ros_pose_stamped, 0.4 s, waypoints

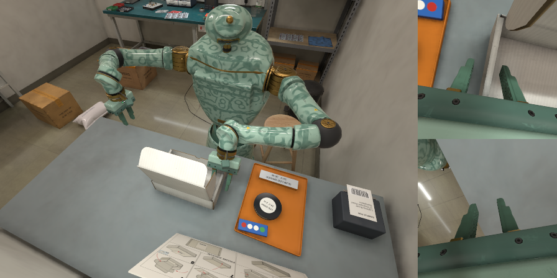R 485 -313 943, -1 2 -100, 100 -3 -1, 33. L 564 161 858, 48 5 -87, 9 -100 -1, 44. Base. Camera 896 297 1534, -58 -30 -75, -44 90 -3
right_pose: {position: {x: 0.4845, y: -0.3126, z: 0.9427}, orientation: {x: -0.717, y: -0.697, z: -0.004, w: 0.008}}
right_gripper: {position: 0.0328}
left_pose: {position: {x: 0.5635, y: 0.1614, z: 0.8580}, orientation: {x: -0.967, y: -0.043, z: -0.251, w: 0.016}}
left_gripper: {position: 0.0441}
base: {forward: 0.0000, left: 0.0000, turn_left: 0.000}

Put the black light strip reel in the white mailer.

right_pose: {position: {x: 0.4840, y: -0.3130, z: 0.9429}, orientation: {x: -0.717, y: -0.697, z: -0.005, w: 0.008}}
left_pose: {position: {x: 0.5206, y: 0.1866, z: 0.9309}, orientation: {x: -0.977, y: -0.012, z: -0.211, w: 0.002}}
left_gripper: {position: 0.0697}
base: {forward: 0.0000, left: 0.0001, turn_left: 0.000}
